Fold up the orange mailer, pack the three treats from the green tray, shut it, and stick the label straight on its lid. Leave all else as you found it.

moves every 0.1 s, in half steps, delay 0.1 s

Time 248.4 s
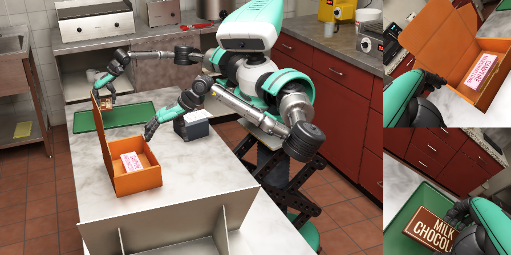C528 R393687674500600500402500480051t515513624i521578626m504579626r487578622l472574609e482657732 L473661538490599502599510489096t515512623i521396625m504394626r487393622l472397603e572653506

R552474409502496499500
R553474407500496500500e475496472
R553476407500496500500e473494468
R553476407499494498500
R555476406499494498500
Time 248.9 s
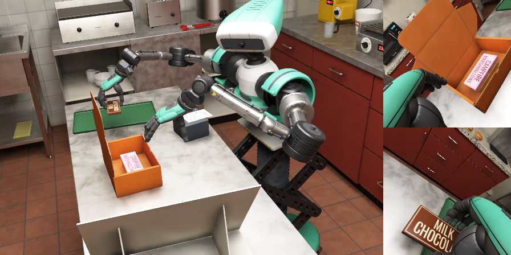C528 R407680650500600500403500477051t515513624i521578626m504579626r487578622l472574609e476656726 L473661538490599502599510489096t515512623i521396625m504394626r487393622l472397603e572653506

R555476406
R552476405500496500500
R550478406500494500500
R548482405e468490431
R542486401500496500500e470488421
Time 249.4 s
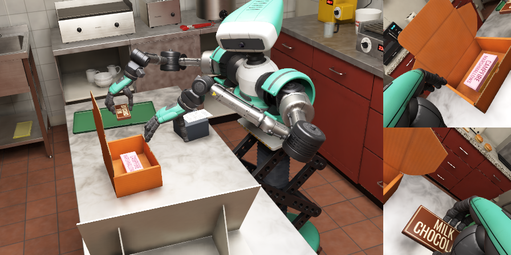C528 R421675625500600500404500472051t515513624i521578626m504579626r487578622l472574609e467657711 L473661538490599502599510489096t515512623i521396625m504394626r487393622l472397603e572653506

R536494399500496500500e474492415
R529500396499494498500e479494411
R523506394e483496407
R521506393498496501500e490494408
R521506393499496503500
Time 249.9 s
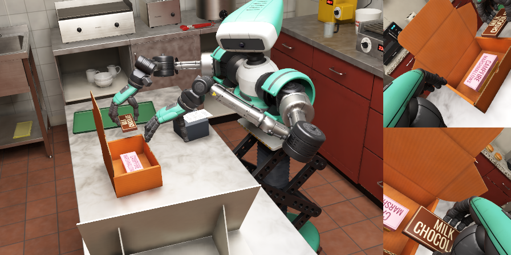C528 R429674597501600500405501469051t515513624i521578626m504579626r487578622l472574609e460654688 L473661538490599502599510489096t515512623i521396625m504394626r487393622l472397603e572653506

R521504393498494501500
R521506393
R521508393498496501500
R519512400499496503500
R512534438e515504450
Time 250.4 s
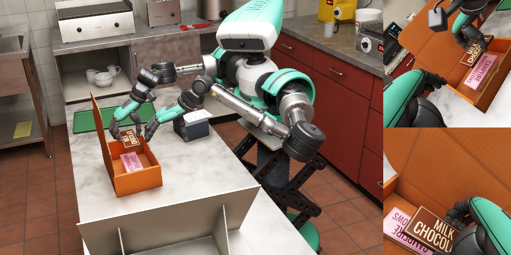C528 R434676569501600500406501465051t515513624i521578626m504579626r487578622l472574609e462653662 L473661538490599502599510489096t515512623i521396625m504394626r487393622l472397603e572653506

R504558479e503520492
R499568503
R498562505
R499550503
R502540499
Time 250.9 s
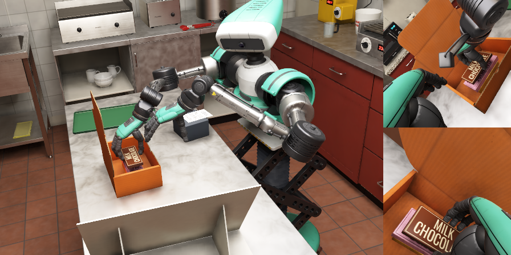C528 R435691563500600500407500464051t515513624i521578626m504579626r487578622l472574609e464658656 L473661538490599502599510489096t515512623i521396625m504394626r487393622l472397603e572653506

R502522499
R501506502
hold
hold
R500500500
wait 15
Rm500496499r501498500
hold
Rt500509499i499495499m500497499r501499500
Rt500503500i500499500m500499500r500499500
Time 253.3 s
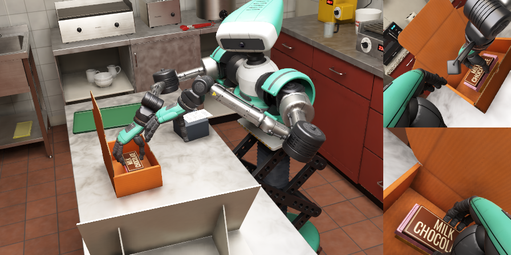C528 R435695563500600500407499464051t515512624i521578625m504578625r488578622l472574609e464660657 L473661538490599503599510489096t515512623i521396625m504394626r487393622l472397603e572653506

Rt500499500i500501500m500501500r499501500l500501500
Rt500499500i500502500m500502500r499502500l500502500
Rt500498500i500502500m500503500r500503500l500503500
Rt500498500i500503500m500503500r500503500l500503500
R500500500t500494500i500507500m500506500r500507500l500508500
Rt500491500i500511500m500511500r500511500l500515499
Rt500493500m500509500l500514499
hold
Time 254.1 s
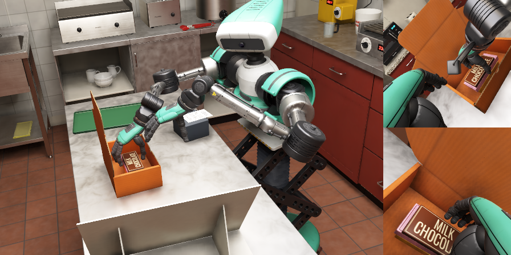C528 R435695563500600500407500464070t515504625i521589626m504589626r487589622l472589609e464660657 L473661538490599503599510489096t515512623i521396625m504394626r487393622l472397603e572653506

Rl500503499
hold
R500492500
R500460500
R500426500t500497500i500504500m500504500r500504500l500503499
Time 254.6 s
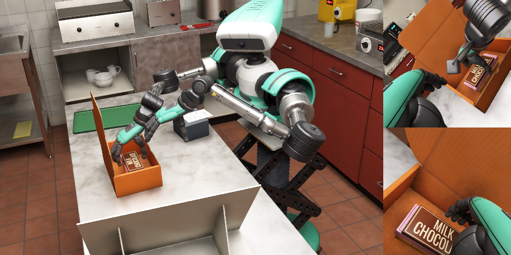C528 R435694563500600500407500464075t515502624i521592626m504592625r487592622l472594608e464660657 L473661538490599503599510489096t515512623i521396625m504394626r487393622l472397603e572653506

R501410502t500494500i500507500m500507500r500507500l500505498e500452491
R505414502499498503500t500497500i500503500m500503500r500504500l500502499
R514424507495494513500t500494500i500506500m500506500r500506500l500505498
R525436513489488525500t500491499i500508499m500509500r500510500l500507496
R530442518485486531500m500509500
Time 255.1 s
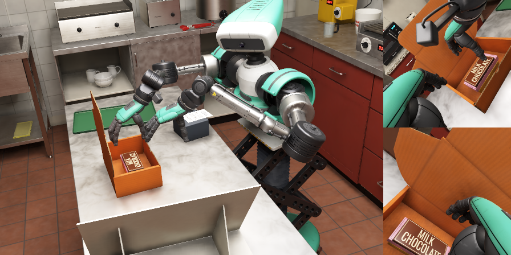C528 R436673564493600497408493462090t515495625i521600626m504599626r487599622l472599605e464651656 L473661538490599503599510489096t515512623i521396625m504394626r487393622l472397603e572653506

R531442517485488531500i500504499
R531442517487488530500
R528444514485488531500e494484536
R515448509484490529500e495484533
R499450503484492529500
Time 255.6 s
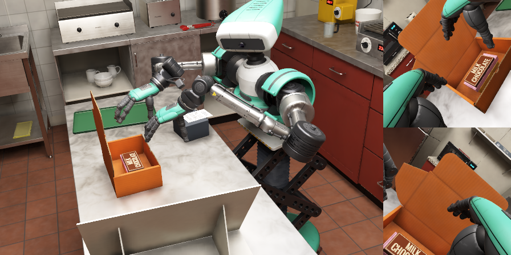C528 R443657567466592481420461455096t515488623i521606624m504606626r487607622l472601604e461648667 L473661538490599503599510489096t515512623i521396625m504394626r487393622l472397603e572653506

R482454495483496531500
R473458488481498532500
R469460485481500530500
R468460486481500530500
R462462484481500530500
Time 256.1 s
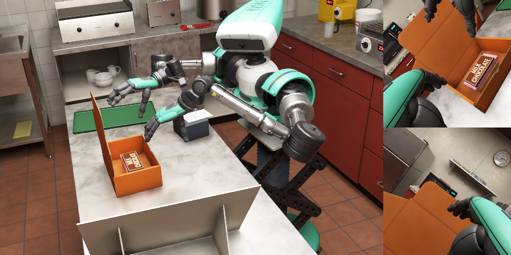C528 R437645565443575466436434461096t515488623i521606624m504606626r487607622l472601604e460647671 L473661538490599503599510489096t515512623i521396625m504394626r487393622l472397603e572653506

R454470481481500532500e500506500
R437484475481500530500e500510496
R426500471482500528500e500520491
R439520475487500521500
R460528485493500514500
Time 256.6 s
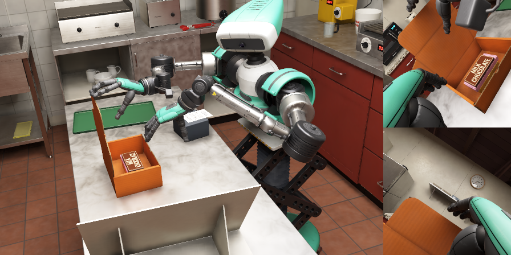C528 R421639558426551456456414474096t515488623i521606624m504606626r487607622l472601604e460649671 L473661538490599502599510489096t515512623i521396625m504394626r487393622l472397603e572653506

R482520493496500506500
hold
hold
hold
hold
hold
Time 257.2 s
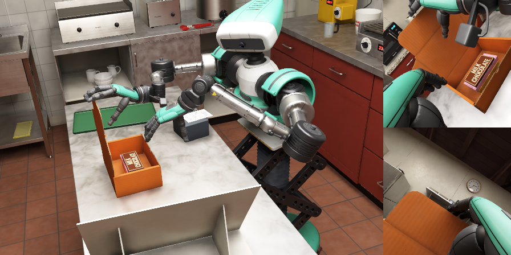C528 R417642556424547455460412476096t515488623i521606624m504606626r487607622l472601604e460653669 L473661538490599503599510489096t515512623i521396625m504394626r487393622l472397603e572653506

hold
R501504502
R500510500
R500512500
R500510500
R500510500
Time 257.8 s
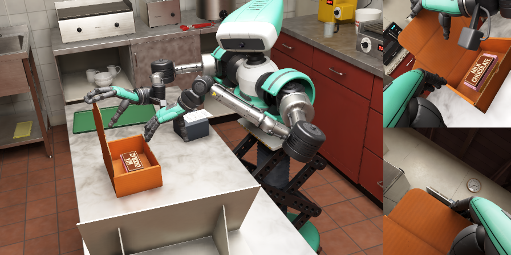C528 R417644556424547455460412476096t515488623i521607624m504606626r487607622l472601604e460654669 L473661538490599503599510489096t515512623i521396625m504394626r487393622l472397603e572653506

R500500500
Ri500497501l500502499
R500498500i500496502l499503498
hold
Ri500496502
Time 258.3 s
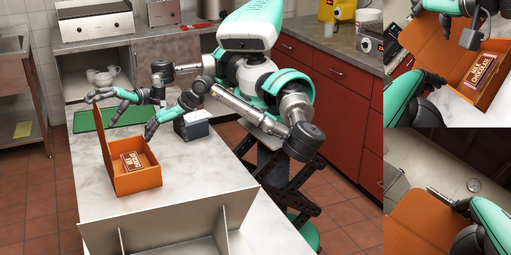C528 R417644557424547455460412476096t515488623i521608623m504606626r487607622l472603603e460654670 L473661538490599503599510489096t515512623i521396625m504394626r487393622l472397603e572653506

hold
hold
hold
R508504503
R518508507
R524512509
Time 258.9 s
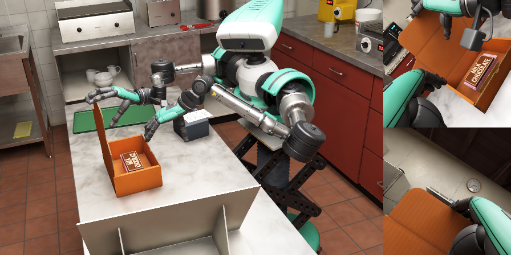C528 R419645557424547455460412476096t515488623i521607624m504606626r487607622l472602604e460654670 L473661538490599503599510489096t515512623i521396625m504394626r487393622l472397603e572653506

R521514508l500502499
R520516506i500494502l500502499
R521520508l499503498
R526524510i500491503
R531530511i500489504e500508509
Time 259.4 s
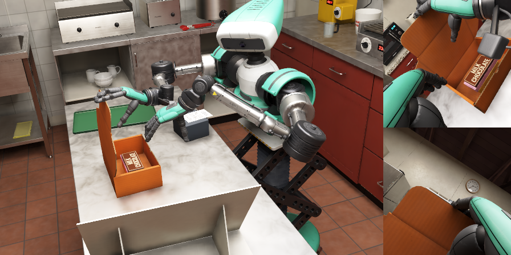C528 R425646560424546454460411476096t515488623i521611622m504606626r487607622l472605602e460656672 L473661538490599502599510489096t515512623i521396625m504394626r487393622l472397603e572653506

R533538512i500487504e500510509
R534546513i500486505e500516509 L493500494501498502500t500492502i500503501m500503500r500503500l500503501
R529556511i499483505e501522508 L472502477501492513500t500490502i500505501m500508500r500508500l500504502
R524564509i499481506e502524505 L448502457500486526500m500510500r500510500l500505502
R518566507i499480506e502526505 L437502447501484532500t500496500i500502500m500504500r500504500
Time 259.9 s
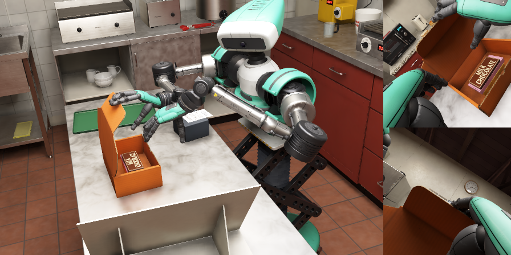C528 R436653564424545454461411476096t515488623i521608623m504606626r487607622l473604602e460659674 L470661536483599502598517493089t515504625i521401626m504399626r487399622l473403606e573653506

R516560506i499486504l499501499e503526503 L437502447500482535500i500498499m500503500r500503500
R513556505i500492502e503524501 L441500450500482535500
R506560504i500490502e504524500 L443500449500482535500t500498500i500493498m500501500
R495560498 L440502448500482535500t500489501i500498500m500503500
R487552495 L435502447500482535500t500501500i501496498m500501500
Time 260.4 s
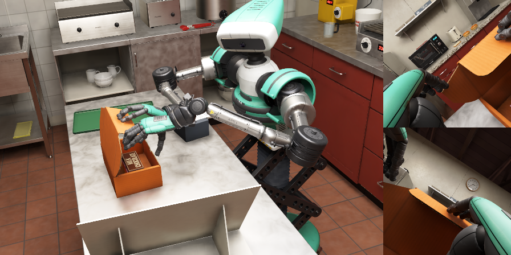C528 R439667565424546454461411477096t515488623i521602625m504607625r487607622l472602604e461665675 L453661522454589498589546508083t515501625i520404627m504403626r488403622l473406607e574657506

R489538496 L436506449500482535500
R496510500m500498500 L436504449501482537500t500506499i500500499m500499500
R506476504504500494500 L439500450501482537500i500502500
R514448507506500489500e494468501 L445502454501482532500
R519434509509500485500i500497500e494460501 L466502471501488522500
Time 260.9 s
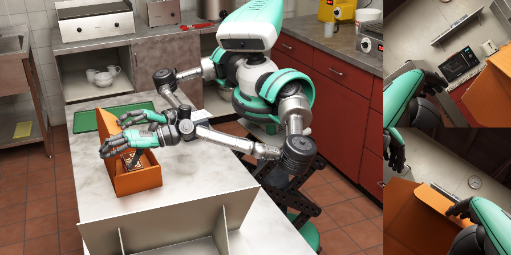C528 R439669565425549455458413475096t515488623i521595627m504606625r487607622l472601604e461667675 L435660508430571489568570521083t515502624i521403626m504404626r488403622l473406607e568664507

R517436514509500485500t500507501i500497500m500497500r500497500l500496502e495464502
R509448531506502489500t500509501i500505499m500495500r500491500e496472517 L499498498
R498462551502506490500t500508501i500507499m500495500r500490500l500497502e496480537
R485478574500508489500m500495500r500496499e501490561
R475494592497510488500m500495500r500497500e505498581
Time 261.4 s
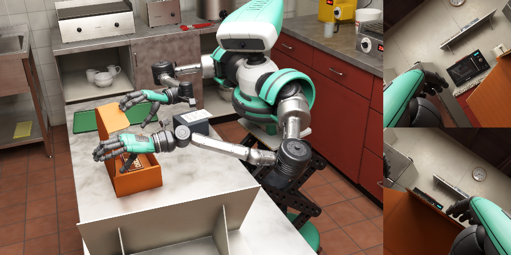C528 R441656573430559459448419472088t515497624i521599626m504601625r487598622l473596606e460659679 L432660505426566487562575524083t515502624i521404626m504404626r488403622l473406607e565669509

R467500600496512491500t500506501i500497500m500499500r500497500l500499500e511502589
R462502597496512491500t500509501i500495501m500498501r500498500l499500500e517502593
R447506582497508493500r500498500l500499501e521500589
R430506565498504495500i500498500e525498576 L500498500
R413508547500500496500t500502500i500498500m500498500r500501500l500501500e522498560
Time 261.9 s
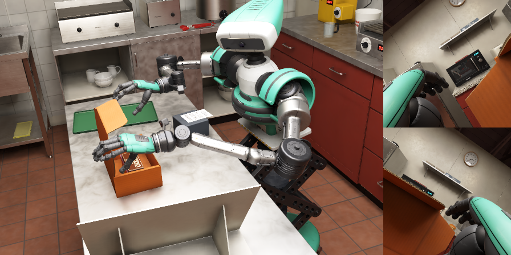C528 R430657597432563463440423479077t515505625i521596627m504598626r488595622l472597606e463659702 L432661505426566487562574524083t515502624i521404626m504404626r488403622l473406607e565669509

R400506531500498496500t500492499i500500499l500501499e517496543
R394508522501496497500i500501499e511498526
R391508521499496498500l500501500e507498516
R392510523499496498500l500499501
R400508522499496498500
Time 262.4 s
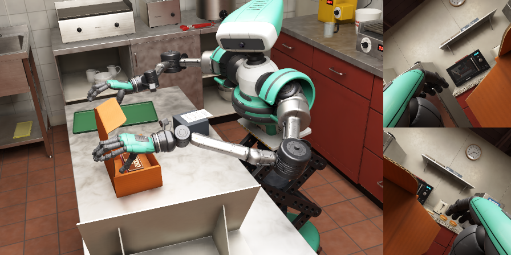C528 R403660605435566462437425477083t515498624i521596625m504596626r487596622l472597606e467658712 L432661505426566487562574524083t515502624i521404626m504404626r488403622l473406607e565669509

R438504514l500499500
R477500503l500501500
R499498498501500502500
hold
R498500496 L498500501
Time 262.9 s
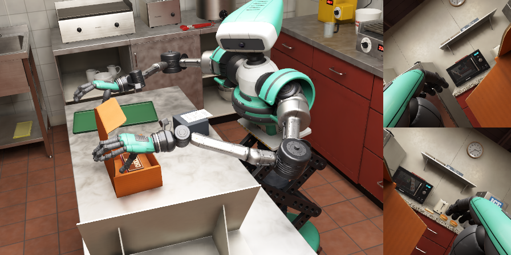C528 R393660608436566461438426476083t515498624i521596625m504596626r487596622l473596606e467658712 L432660505426566487562574524083t515502624i521404626m504404626r488403622l473406607e565669509

R487500486 L483500501
R478500475 L466500502
R471498469 L457500501
R474498470 L460500504
R491498475 L477498512
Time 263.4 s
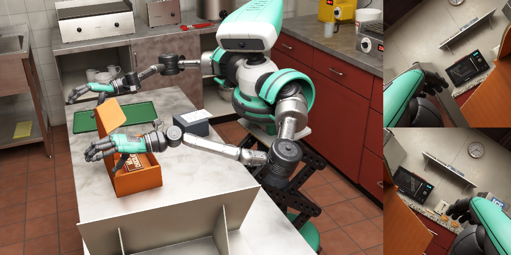C528 R388660602436566461437426476083t515498624i521596625m504596626r487596622l472597606e465659707 L425661506426566487563574524083t515502624i521404626m504404626r488403622l473406607e559669510

R511498480 L495496519
R520498487e498494495 L508498523e504500498
R522498490 L511500521
R523500497 L514500518
R526502500 L518500516
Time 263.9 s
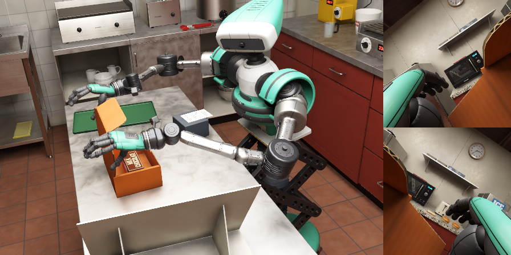C528 R390660598436566461438425476083t514498624i521596625m504596626r487596622l472597606e464658703 L425661510426566487562575524083t514502624i521404626m504404626r488403622l473406607e556670511

R531502502 L524500520
R538502501 L526500526
R542500497t505499500 L527500532t505501501
R545500489 L526502539t507501501
R548500479t509499501 L523500547t510500501
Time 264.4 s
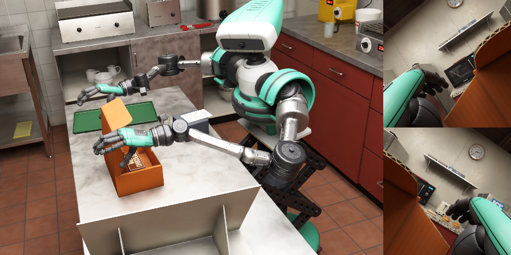C528 R399660599436566461438425476083t509498624i521596625m504596626r487596622l472597606e465659706 L431661516426566486562575523084t507503624i521404626m504404626r488403622l473406607e561671510

R547502473t511499501 L515502550t513499501
R540504467t510499501 L506504550t512499501
R531504467499498498500t508497500i500503500m500502499r500503500l500502499e492498477 L499504548502502499500t510502501i500498500m500497500r500497500l499495498
R525502467499486498500m500502500 L496502541502514499500t506503500
R518498472497474497500t501502500i500497500m500498500r500497500l499500500 L496500535504526500500t501498500i500501500m500503500r500503500l500502501
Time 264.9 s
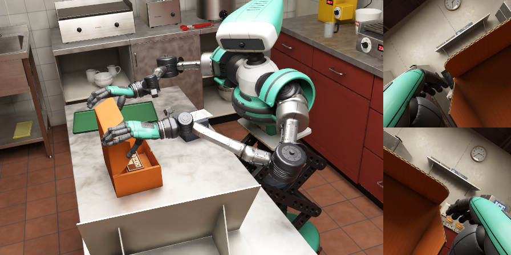C528 R409661592437566459438426475087t518496624i521598625m504597625r487598622l472598606e464660702 L434661528426566488563574522086t519504625i521403626m504403626r487402622l472404607e562673510

R515500478496468495500t498505500m500495500l500496502 L497500528506532499500t496497500i500503500
R515500485493466494500t497506500i500498500l500494503 L500500524506534499500t496496500l500504502
R518506490492466492500t499506500i500502500m500495500r500496500l500499501 L504506524509534500500t498497500i501498500m500504500r500504500e519466489
R518512496490470493500t501509500m500495500r500494500l500496501 L511512519511532500500t500494500i501498500m500506500r500506500l500503501e523462488
R523516503491476495500t502507500m500495500r500495500l500496502 L518518516510526502500t501490500m500505500r500505500l500505501
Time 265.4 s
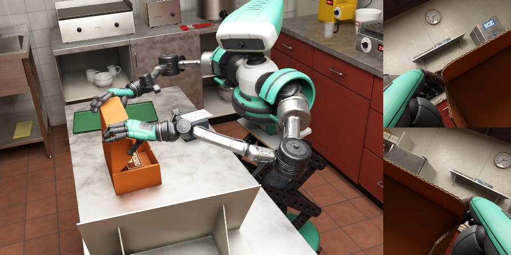C528 R414662586455567441444427460081t513499624i521597625m504592625r488593622l472594607e465660707 L434662535426566514568573508082t513501625i520401625m504408626r488407622l472407608e565668509

R528522505493482499500t502508500m500495500r500495500l500494502 L523524514508518503500t502490500m500505500r500506500l500505501
R532528508495490502500t502507501m500495500r500495500l500496500 L531528515503510503500t502490500i501503501m500505500r500505500l500503500
R535534511495498504500t502506501m500495500r500495500l500496500 L534534513500504504500t502491500m500505500r500505500l500500499
R534534513496500506500t502506501m500495500r500495500l500496500 L536540513498500505500t502497500m500505500r500505500l499498499
R532536514497500508500t502499500m500495500r500495500l500496500e518526521 L533542512496500506500t502497500m500505500r500505500l499497498
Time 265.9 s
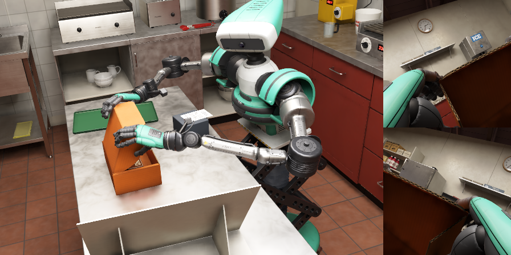C528 R423668588461563433450424458069t513508624i521599625m504584625r488584622l473585609e469665713 L442668539426562525565576503067t513489624i521398625m504416626r488416622l474418611e573666507

R531540515497500508500t502506500i500494501m500499500r500501500l500502500e520526520 L533542510495500509500t502497500l499496498
R528538514495500509500r500503500e519530518 L530538509496498511500t502490499i500507501m500502499r500496500l499495498
R516528511t502507500i500494501m500501500r500503500l500503500 L519526505t502477496i500515501m500506498r500496500l499496498
R503512503499502503500 Lt503468492i499521501m500509498r500498500l499498498
R497502499 Lr500501500
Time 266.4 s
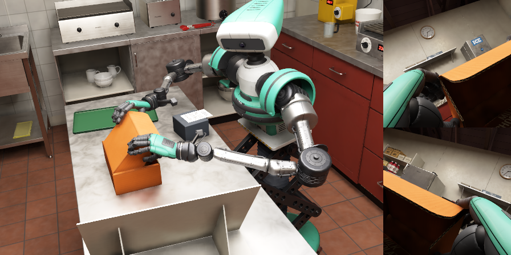C528 R429676591457558431455420460061t514512624i521595626m504582625r488585622l473587609e473671718 L449677541422558522560580501042t515474623i521410626m504423624r488416622l473417611e581678510

Rt502505499i500495500m500497499r500497500l500497500 Lt502485496i500513499m500509499r500505500l499503498
Lt501500501i500508499m500506500r500509500l500507499
Rt501506500m500497500r500497500 L502500499t501506503i500506499l500506500
Rt501506500i500497500m500497500r500497500l500498500 L507486490502502495500t501512504i500503499m500497501r500503500l500502500
Rm500497500r500497500l500498500 L513472479503502488500t501522505i500500499m500489502r500496500l500496500
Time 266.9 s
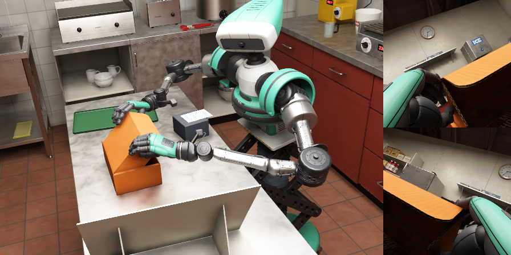C528 R429676591457558431455420461054t514515624i521589626m504579625r488582622l473583609e473672718 L449676541422559523560580501019t515460620i521419626m504433624r488424622l473422609e582678510

Rt501505500i500497500m500496500r500497500l500497500 L520458476505492482500t500526504i500498500m500485502r500492500
Rt501507499i500496500m500495500r500497500 L526454484506480478500t499521502m500488501l500493500
Rt501508499i500496500m500494499l499498500 L529454496506476473500
Rt501509499i500495500m500493499r500498500l499497500 L529454501506474473500t500505500
Rt502509499i500495500r500497500 L525456507506474473500
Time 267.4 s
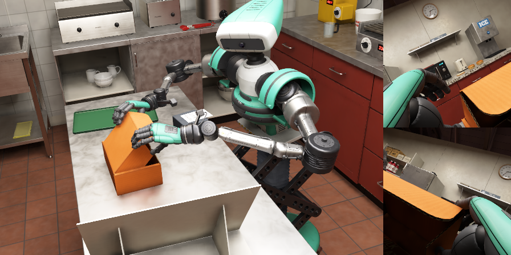C528 R429676591457558431455420461045t514521624i521585626m504577625r488577622l473580609e473672718 L455666537432572517573566514056t515488624i521417626m504418625r488417622l472415609e585664507

Rm500493499r500497500l500497500 L520460515506476473500
Rt501503500i500498500r500497500l500497500 L509466535501480473500
Rt501499500i500501500 L497476558495484474500e411500502
Rt501497500m500495499 L483486582491488474500e381498513
Ri500502500 L473490597489492474500e362492528
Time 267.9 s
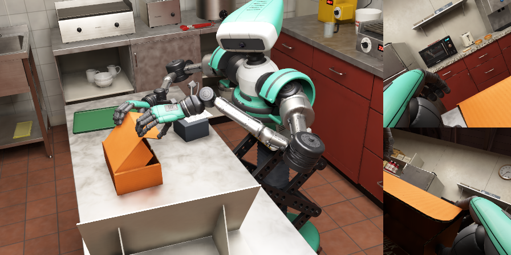C528 R429676591457558431455420461040t514524624i521582626m504576626r488574622l472575609e473672718 L458658546449586506583548529057t515490625i521417626m504417625r488417622l472414609e573662506

Rt501497501 L470494605491492474500e355484544
L470496607491492474500e361472557
Rt501498501i500501500m500496500 L470496607488492473500e369462570
L471498598489492474500e386460578
Rt501499500 L471512559496494480500
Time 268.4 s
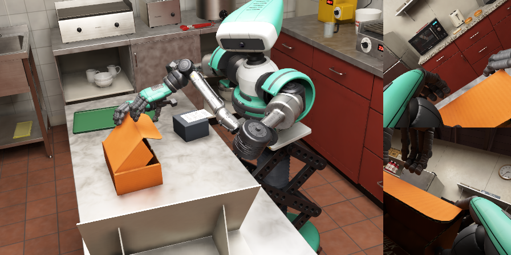C528 R429676591457558431455420461045t514520624i521584626m504575626r488574622l472575609e473672718 L451657572471596494590529531057t515490625i521417626m504417625r488417622l472414609e537656519

L471530515501498487500
L474538490504500489500
Rm500496499 L474538485503502492500
L471538489502502495500
L472538491501500497500
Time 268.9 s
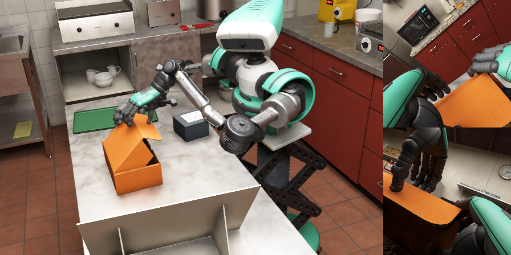C528 R429676591457558431455420461046t513519624i521584626m504575626r488574622l472575609e473672718 L444665575483598494593518532058t515490625i521417626m504417625r488417622l472414609e527656527

L474540490503500492500t500498500
L475538489505500487500
L484524494t501497500
Rt502501500 L493510499501500497500t500496500
Lt501497500r500501500l500502500
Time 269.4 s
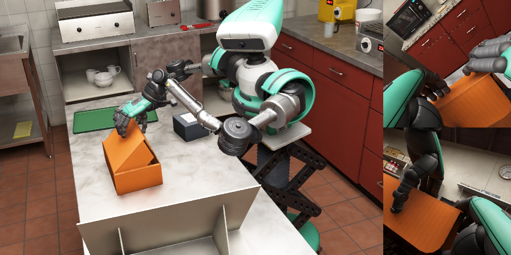C528 R429676591457558431455420461047t513517624i521584626m504573626r488574622l472575609e473672718 L438673574490599496594511533059t515491624i521417626m504417625r488417622l472414609e525659529

Lt501494500i500503500m500502500r500506500l500506500
R499498503m500499500 Lt501492500i500504500
R494492520501502497500t500501500
R487488541502502495500t500499500m500501500r500501500l500501500 Lt501492500m500503500l500502500
R485484550504502494500t500498500i500502500m500502500r500502500l500502500 Lt501494500m500502500
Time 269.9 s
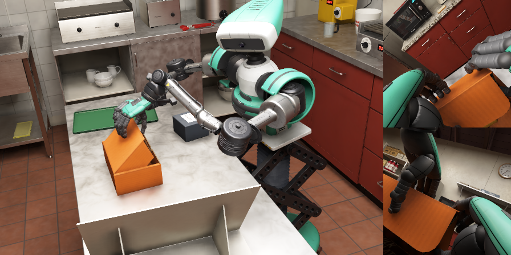C528 R428675594457559432454421460047t513517624i521584626m504573626r488574622l472575609e474671719 L438673574490599496594511533057t515490624i521418626m504418625r488422622l472420609e525659529

R486482548508502494500t500497500i500503500m500503500r500503500l500503500 L502506499t501496500i500502500m500501500
R487478541518498490500t501494500i500505500m500510500r500509500l500507500 L500514496498498505500t501498500i500501500
R490476537527496488500i500503500m500508500l501506500 L499522494496498511500
R492472536531494486500i500500499l500505500 L502526495494498516500t501498500
R493472534533494486500i500497500l500503500 L508528499492498521500t500498500e523518479
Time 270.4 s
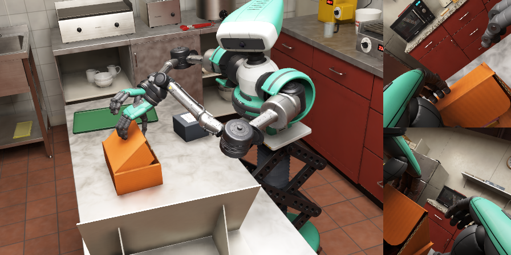C528 R425671606463572441448431449059t514511624i521589626m504582626r488582622l473583609e478659728 L438676573485599494593517533057t516491624i521418626m504419625r488422622l472421609e526660528

R495472533533494486500t501500500i500496500 L512528501491500524500t499498500i501500500e527518477
R498474531532492484500i500496500 L514528503492500526500
R497474532532492484500 L515528504493500525500
R496474530532492484500 L516528506494500520500t499498500
R496474530533492486500 L518516505500500500500t500499500
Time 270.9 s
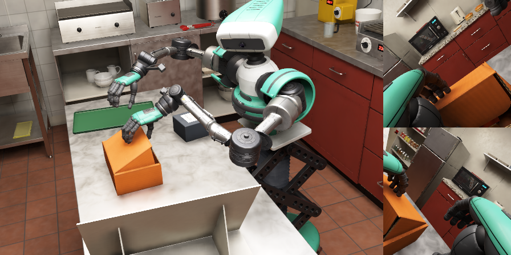C528 R424664616477590463444457429057t515511624i521583625m504583626r488583622l472585609e479648729 L441682574464592487587538531059t515492624i522417626m504418625r488422622l472421609e532666523

R498476529531494486500 L518506505508500479500t501500500i500501500m500501500r500501500l500499500
R500484520520496491500 L518500505512500467500t501500500i499500500m500501500r500500499l500498500
L518500505513500466500t500501500i500499500m500501500r500499500l500497500
L513500505513500466500t500502500i500498500m500500499r500497500l500497500
L506502504513500466500t500505500i500493500m500495500r500492500l500493500e479482516
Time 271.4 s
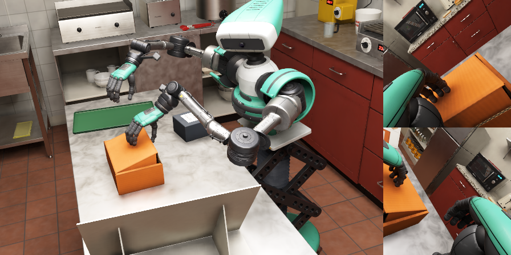C528 R424660622485597479444474421057t515511624i521583625m504583626r488583622l472585609e476644726 L446683575483598494593518534064t516494624i521416626m504414626r488420622l472419609e531665524

L500500500511500465500t500503500m500495500r500489500l500489499
L497502499512500467500m500496500
L497508499512500468500m500497500
L497514499510500474500
L497518499507500482500
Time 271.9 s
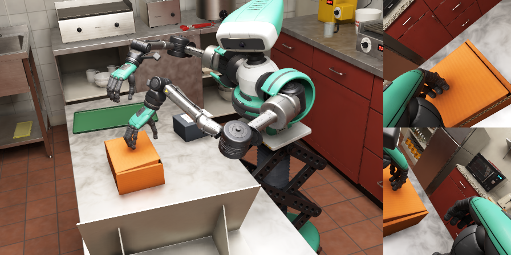C528 R424660622485597479444474421057t515511624i521583625m504583626r488583622l472585609e476644726 L447684576513599505593486534074t516497624i521409626m504408625r488409622l472407608e525662529

L498518501502500490500
L500512500i500501500
hold
L500512500m500501500
hold
hold
